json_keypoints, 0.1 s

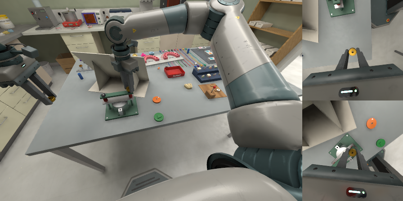R 553 -42 150, 0 0 -100, -84 -54 0, 31. L 550 298 183, 0 0 -100, -100 10 0, 31. Camera 131 -24 502, 64 -21 -74, -31 -95 0
{"right": {"points": [552.6, -42.1, 269.7, 574.1, -28.0, 149.8, 531.1, -55.6, 149.7]}, "left": {"points": [550.6, 297.6, 303.3, 525.0, 300.5, 183.3, 575.9, 295.5, 183.3]}}

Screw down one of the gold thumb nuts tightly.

{"right": {"points": [552.7, -40.7, 269.9, 573.9, -43.1, 150.0, 531.8, -38.1, 149.9]}, "left": {"points": [550.7, 298.0, 303.4, 529.4, 300.4, 183.5, 571.9, 296.3, 183.4]}}
